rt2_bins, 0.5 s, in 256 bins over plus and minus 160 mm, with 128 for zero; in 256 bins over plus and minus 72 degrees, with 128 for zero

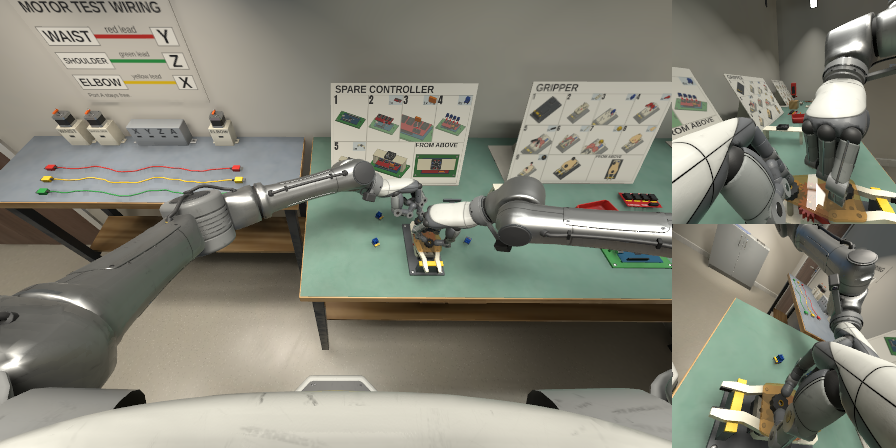R 498 -243 918, 2 4 -100, 36 93 4, 7, tips 17 34 122, 19 66 123, 7 48 68, -11 46 61. L 568 -224 930, -39 -51 -76, -48 82 -31, 0, tips 23 -48 87, 18 -53 135, 7 -47 80, -11 -43 71. Base. Head 0 55. Camera 126 -1 1530, 57 0 -82, 0 -100 0

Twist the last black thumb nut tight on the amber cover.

0 130 128 129 128 128 135 234 126 108 136 126 146 137 128 127 129 128 128 128 128 128 128 128 128 128 255 128 128 128 128 127 128 128 128 128 128 128 128 128 128 128 128 128
